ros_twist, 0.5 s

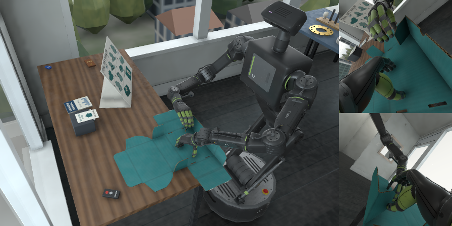R 446 -76 74, 10 71 -70, 9 69 71, 70, tips 13 4 125, 21 89 126, 4 89 126, -13 89 122, -28 91 108. L 508 34 16, 6 0 -100, -16 99 -1, 77, tips 16 0 124, 20 -94 125, 4 -91 125, -12 -92 121, -28 -94 108. Base. Camera 1064 841 1134, -36 -66 -66, -89 45 3

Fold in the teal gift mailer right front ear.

right_twist: {linear: {x: 0.021, y: -0.028, z: 0.004}, angular: {x: -0.01, y: 0.01, z: -0.05}}
right_gripper: {position: 0.068}
right_thumb: {thumb_x: 0.004, thumb_y: 0.002, thumb_z: -0.002}
right_index: {index_x: 0.000, index_y: 0.000, index_z: 0.000}
right_middle: {middle_x: 0.000, middle_y: 0.000, middle_z: 0.000}
right_ring: {ring_x: 0.000, ring_y: 0.000, ring_z: 0.000}
right_little: {little_x: 0.000, little_y: 0.000, little_z: 0.000}
left_twist: {linear: {x: 0.000, y: 0.001, z: 0.000}, angular: {x: 0.00, y: 0.00, z: 0.00}}
left_gripper: {position: 0.073}
left_thumb: {thumb_x: 0.000, thumb_y: 0.000, thumb_z: 0.000}
left_index: {index_x: 0.000, index_y: 0.000, index_z: 0.000}
left_middle: {middle_x: 0.000, middle_y: 0.000, middle_z: 0.000}
left_ring: {ring_x: 0.000, ring_y: 0.000, ring_z: 0.000}
left_little: {little_x: 0.000, little_y: 0.000, little_z: 0.000}
cmd_vel: {linear: {x: 0.000, y: 0.000}, angular: {z: 0.000}}
